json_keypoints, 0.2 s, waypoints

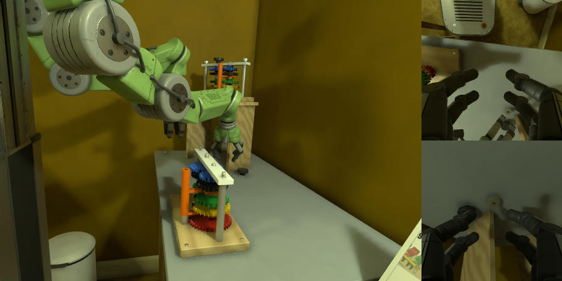R 516 237 100, 24 48 -84, -89 46 0, 41, tips 18 -28 147, 18 28 147, -18 28 146, -18 -28 146. L 299 200 195, 0 0 -100, 0 100 0, 38, tips 19 27 146, 18 -27 147, -18 -27 147, -18 27 146. Base. Camera 146 -605 335, 33 92 -20, 94 -33 5
{"right": {"points": [487.0, 179.3, 200.7, 543.2, 223.0, 99.5, 489.4, 250.9, 99.8], "thumb": [18.5, -28.4, 146.8], "index": [18.4, 28.3, 146.7], "middle": [-18.4, 28.1, 146.3], "ring": [-18.4, -28.1, 146.3]}, "left": {"points": [299.2, 199.7, 314.6, 299.4, 228.7, 194.5, 299.5, 170.6, 194.6], "thumb": [18.8, 27.0, 146.5], "index": [18.4, -27.1, 146.5], "middle": [-18.4, -27.1, 146.6], "ring": [-18.4, 27.1, 146.4]}, "base": [0.0, 0.0, 0.000]}

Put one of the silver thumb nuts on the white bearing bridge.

{"right": {"points": [492.8, 193.2, 181.2, 548.7, 242.8, 82.6, 493.6, 268.3, 82.8], "thumb": [18.5, -28.5, 146.7], "index": [18.4, 28.4, 146.6], "middle": [-18.4, 28.2, 146.2], "ring": [-18.4, -28.2, 146.2]}, "left": {"points": [300.0, 199.8, 314.7, 300.1, 228.7, 194.7, 300.1, 170.6, 194.7], "index": [18.4, -27.2, 146.5], "middle": [-18.4, -26.9, 146.5], "ring": [-18.4, 26.4, 146.3]}, "base": [0.0, -0.1, 0.000]}
